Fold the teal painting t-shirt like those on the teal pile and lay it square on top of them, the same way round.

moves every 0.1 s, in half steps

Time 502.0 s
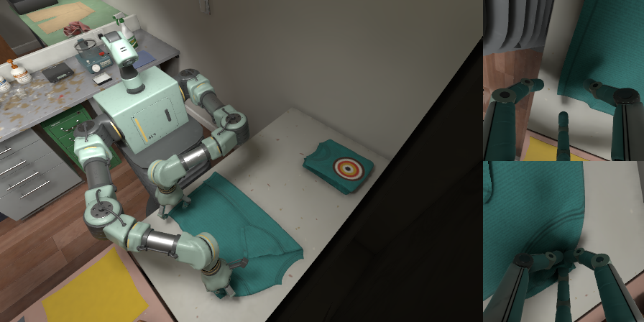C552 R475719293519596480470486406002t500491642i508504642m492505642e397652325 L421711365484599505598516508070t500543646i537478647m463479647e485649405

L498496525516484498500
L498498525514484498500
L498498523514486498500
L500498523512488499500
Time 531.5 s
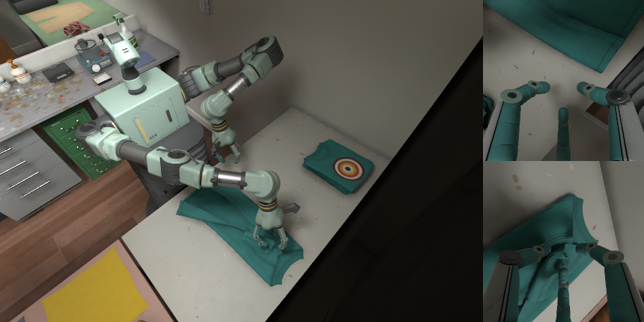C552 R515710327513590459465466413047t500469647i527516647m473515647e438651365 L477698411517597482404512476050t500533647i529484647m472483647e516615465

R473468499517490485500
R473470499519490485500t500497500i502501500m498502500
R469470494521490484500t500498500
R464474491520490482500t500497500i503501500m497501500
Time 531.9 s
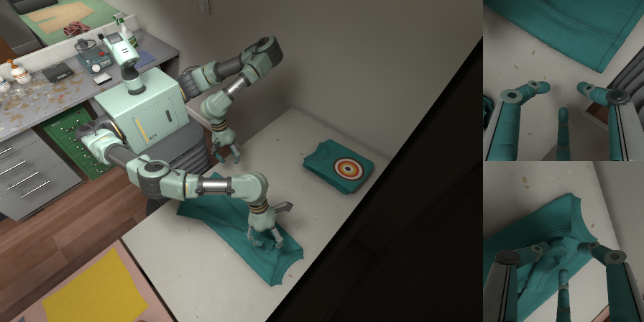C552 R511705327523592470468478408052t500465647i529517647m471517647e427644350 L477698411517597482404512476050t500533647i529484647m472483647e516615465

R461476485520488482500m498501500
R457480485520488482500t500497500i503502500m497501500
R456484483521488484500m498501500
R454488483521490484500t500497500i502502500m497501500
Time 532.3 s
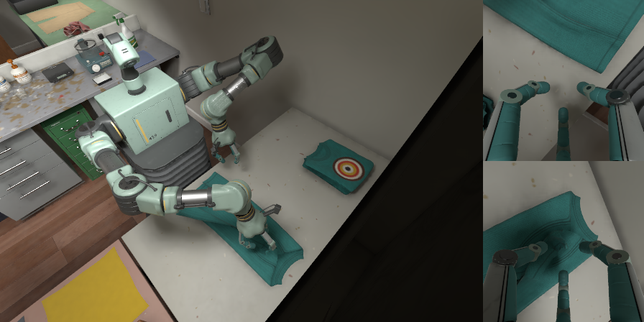C552 R505702325534592483472492404059t500462647i532518647m468518647e414643337 L477698411517597482404512476050t500533647i529484647m472483647e516615465

R456490483519490485500m498501500
R458494482517492485500t500498500i502501500m498501500
R462496483513494488500
R467500486512494491500
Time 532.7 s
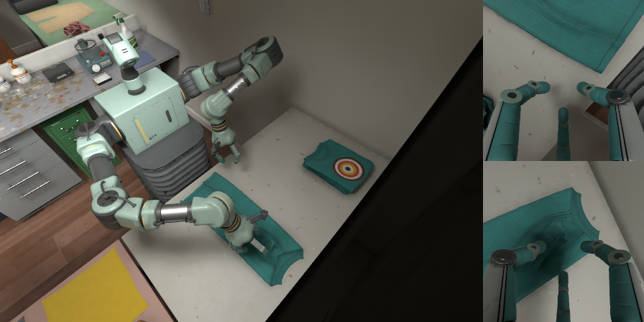C552 R498701322543590494477504403063t500460647i534520647m466519647e402646329 L477698411517597482404512476050t500533647i529484647m472483647e516615465

R477498492
hold
hold
hold
hold
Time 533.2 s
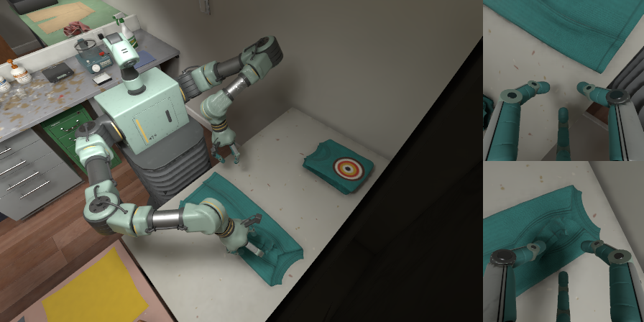C552 R496701321545589498479508403064t500460647i534520647m466520647e399648327 L477698411517597482404512476050t500533647i529484647m472483647e516615465

R498498501
R500498500
R501498502
hold
hold
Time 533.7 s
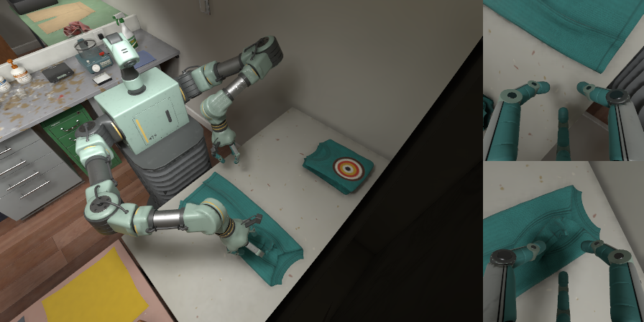C552 R496701321545589498479508403064t500460647i534520647m466520647e399648327 L477698411517597482404512476050t500533647i529484647m472483647e516615465

hold
R502502499499500498500
R506508500501500498500
R512514499
R514518498503498497500
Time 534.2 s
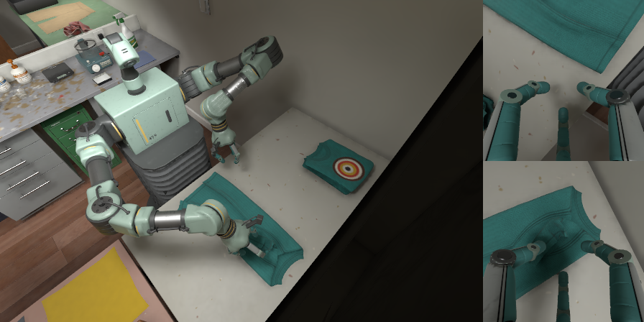C552 R497702320545589498479509403064t500460647i534520647m466520647e400649327 L477698411517597482404512476050t500533647i529484647m472483647e516615465

R518520497
R518524497503498495500
R520524499
R520524499503498495500
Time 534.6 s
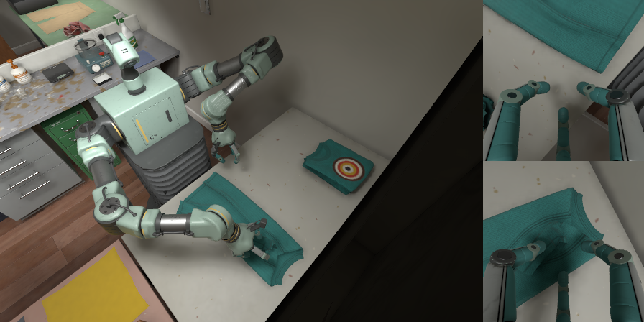C552 R501707320547588500480511403064t500460647i534520647m466520647e403653329 L477698411517597482404512476050t500533647i529484647m472483647e516615465

R520522499
R518522497503498497500
R516518498
R512514499501500498500
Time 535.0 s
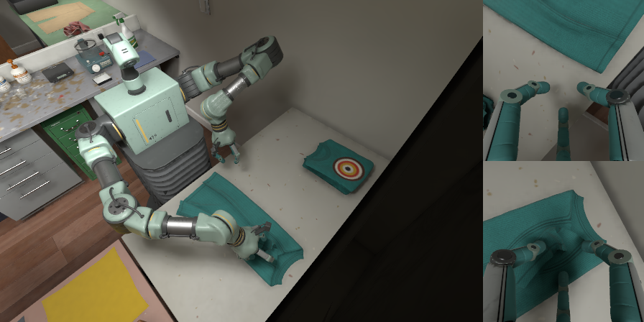C552 R505711319548588502481513403064t500460647i534520647m466520647e406656331 L477698411517597482404512476050t500533647i529484647m472483647e516615465

R508508506501500498500
R505502513
R505498517
R508496521
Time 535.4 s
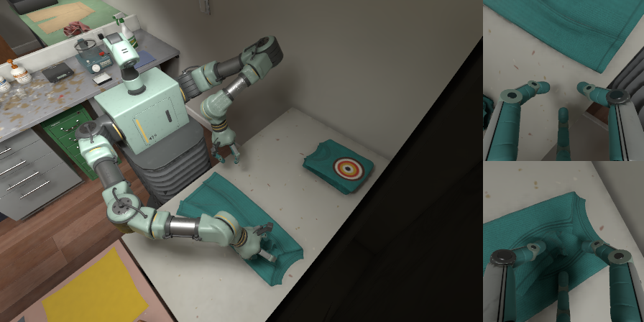C552 R506712321549587503482514403064t500460647i534520647m466520647e408657332 L477698411517597482404512476050t500533647i529484647m472483647e516615465

R508496523
R509496527
R507496527
R508496531
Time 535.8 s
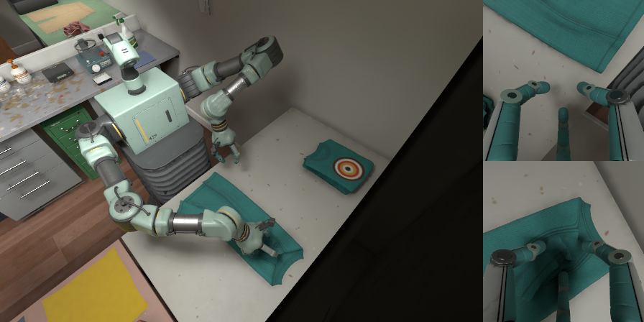C552 R508712325549587503482513403064t500460647i534520647m465520647e409657333 L477698411517597482404512476050t500533647i529484647m472483647e516615465

R511496532
R511496534
R513496534
R511496534
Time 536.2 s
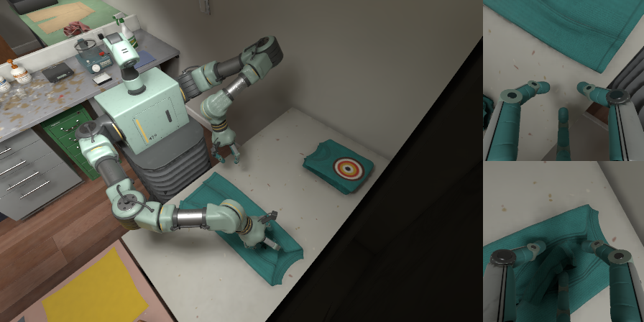C552 R511712330549587503482513403064t500460647i534520647m465520647e411657334 L477698411517597482404512476050t500533647i529484647m472483647e516615465

R514496536
R512496536
R514496538
R512498536
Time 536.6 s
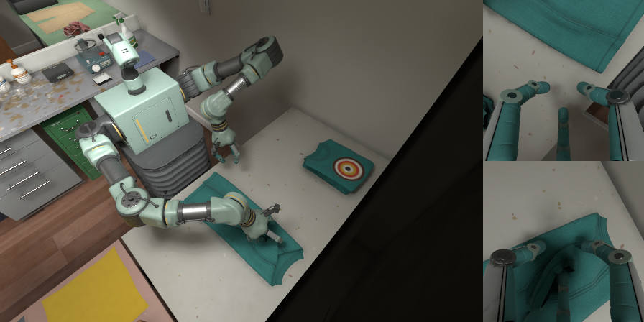C552 R513712336549587503482513403064t500460647i534520647m465520647e413656336 L477698411517597482404512476050t500533647i529484647m472483647e516615465

R514498536
R512498536
R512496536
R511496534
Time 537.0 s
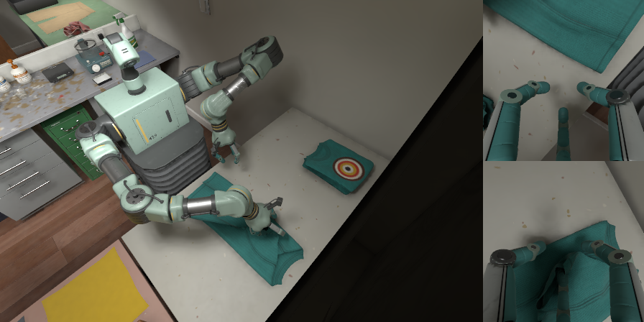C552 R516712342549587503482513403064t500460647i534520647m465520647e416656338 L477698411517597482404512476050t500533647i529484647m472483647e516615465

R511496532
R510496530
R510496529
R510496529
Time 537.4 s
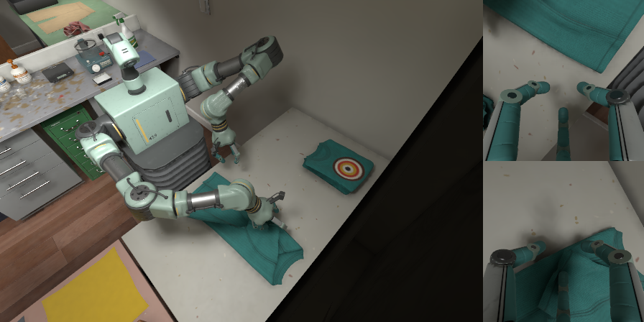C552 R518712347549587503482513403064t500460647i534520647m465520647e419656340 L477698411517597482404512476050t500533647i529484647m472483647e516615465

R509498527
R506498523
R505498519
R503494518
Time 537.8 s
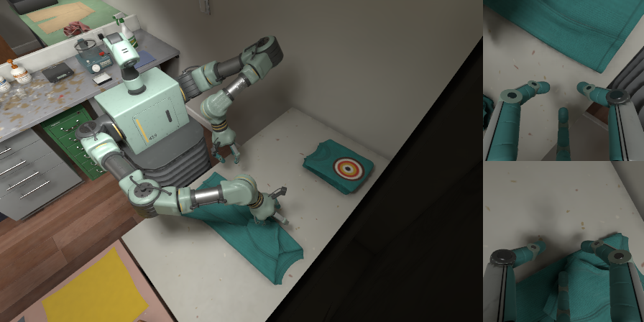C552 R520712351549587503482513403064t500460647i534520647m465520647e421656342 L477698411517597482404512476050t500533647i529484647m472483647e516615465

R502484516
R500474515501500502500
R495462514502500501500
R488456511503500503500
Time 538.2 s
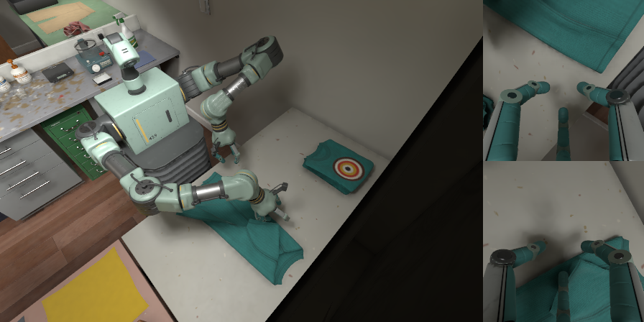C552 R521709354548587503481514403064t500460647i534520647m465520647e422653343 L477698411517597482404512476050t500533647i529484647m472483647e516615465

R478454510505500503500
R469454508505500505500
R458456507
R452462506505500503500
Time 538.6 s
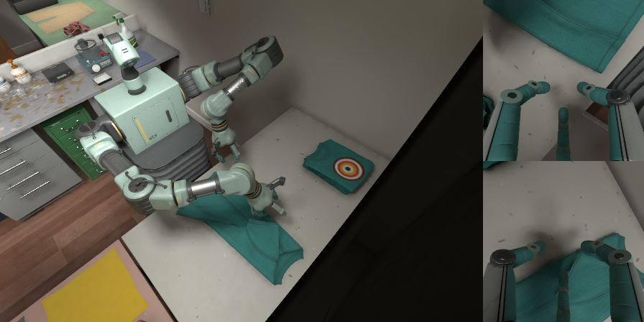C552 R516701355547588505481516403064t500460647i534520647m465520647e419648341 L477698411517597482404512476050t500533647i529484647m472483647e516615465

R451468503503500503500
R455476502503500503500
R468484502
hold
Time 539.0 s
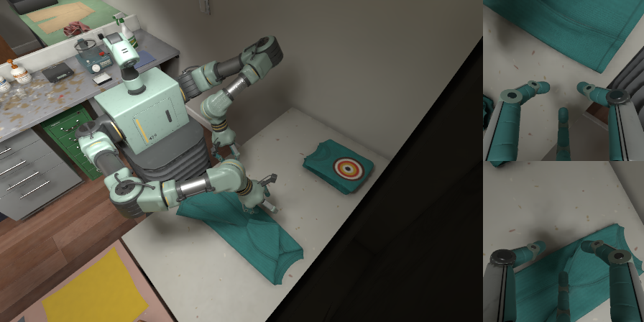C552 R509697356545589507481517403064t500460647i534520647m465520647e413645337 L477698411517597482404512476050t500533647i529484647m472483647e516615465

hold
hold
R485496498502496499500
R472494495502492499500t500499500m499501500
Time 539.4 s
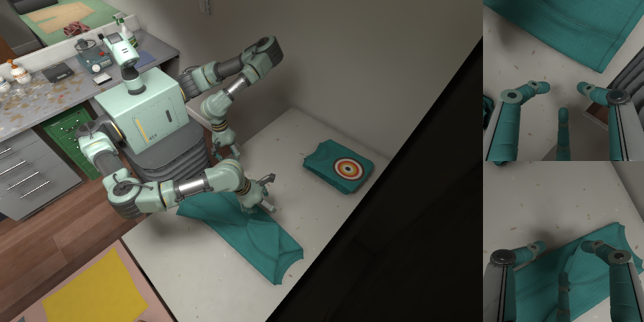C552 R508697356545589508482517403064t500460647i534520647m465520647e413645336 L477698411517597482404512476050t500533647i529484647m472483647e516615465

R457494493502488499500
R448494493500486500500i501501500
R442494492501484502500
R438494492501482502500t500499500i502501500
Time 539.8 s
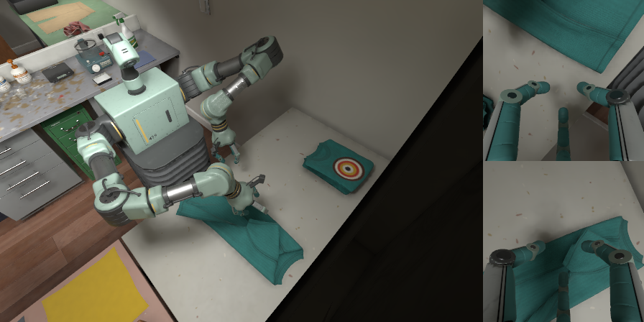C552 R499696354544589512490518402065t500459647i535520647m465520647e406644331 L477698411517597482404512476050t500533647i529484647m472483647e516615465

R435496490502482501500
R433496491502480501500t500499500m499501500
R433500491502480501500t500499500
R434500493502478501500t500499500m498501500
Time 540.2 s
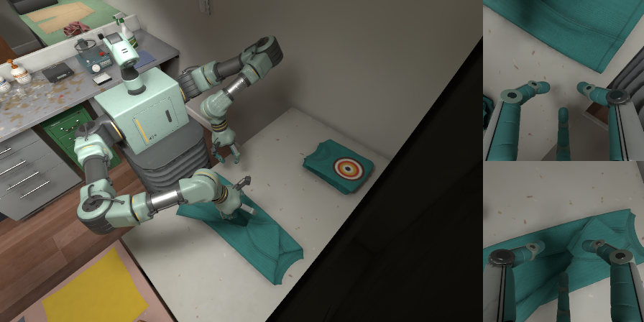C552 R488696353542589517501519402067t500458647i536521647m464521647e397645326 L477698411517597482404512476050t500533647i529484647m472483647e516615465

R436504492502478501500t500499500
R438504493502478501500t500499500i501501500
R443506494502480501500t500499500
R449506495502482499500t500499500i502501500
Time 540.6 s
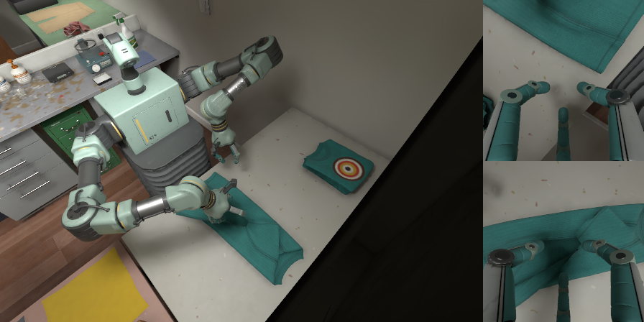C552 R478697352539589524513520403069t500457647i537521647m463521647e388646322 L477698411517597482404512476050t500533647i529484647m472483647e516615465

R453508496502482499500t500499500
R460508496500484500500
R465506499501486502500
R471506499501488502500
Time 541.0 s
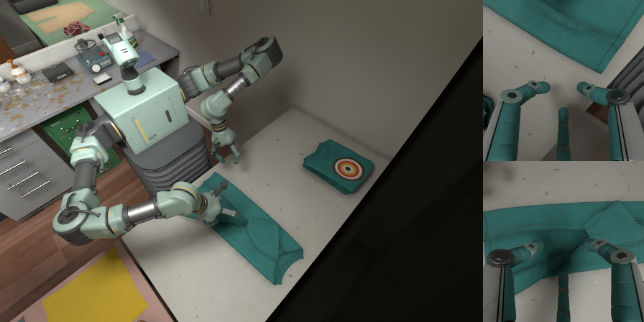C552 R472699351536589528522520405071t500457647i538522647m463521647e382648320 L477698411517597482404512476050t500533647i529484647m472483647e516615465

hold
hold
hold
hold
R499504502
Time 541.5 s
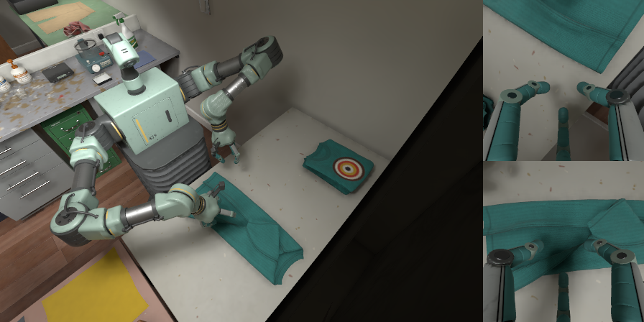C552 R470700351535589529524521405071t500457647i538522647m463521647e380648319 L477698411517597482404512476050t500533647i529484647m472483647e516615465

R497512505
R497522505
R497528505
R497532505
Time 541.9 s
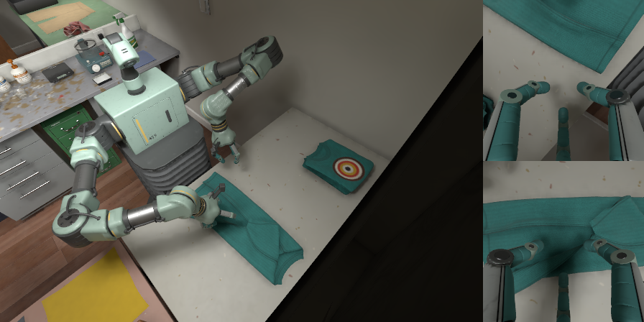C552 R470704351535589529524521405071t500457647i538522647m463521647e380650319 L477698411517597482404512476050t500533647i529484647m472483647e516615465

R497534505
R497534505
R497532505
R499528504
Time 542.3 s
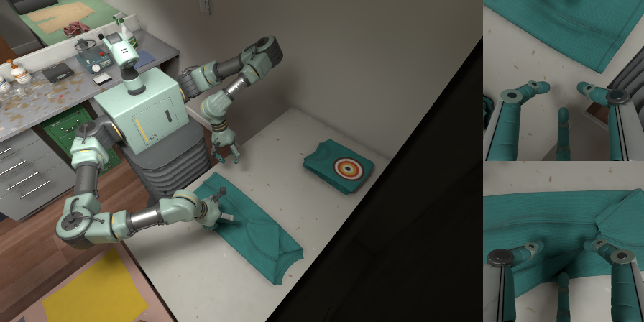C552 R470710352535589529524521405071t500457647i538522647m463521647e380653319 L477698411517597482404512476050t500533647i529484647m472483647e516615465

R497522505
R500512508
R501504512500502500500
R505500517502502501500
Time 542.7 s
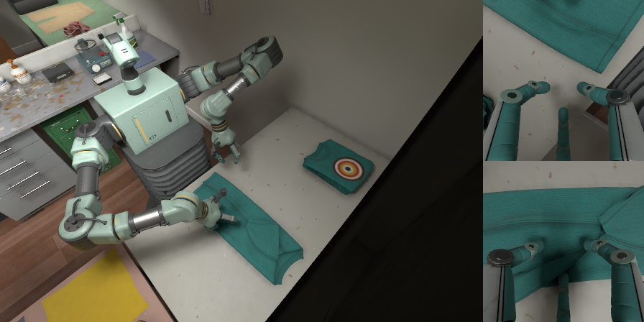C552 R470712353535589529524521405071t500457647i538522647m463521647e381655319 L477698411517597482404512476050t500533647i529484647m472483647e516615465

R505498519502504501500
R506498521502504501500
R504498522502506501500
R504498522
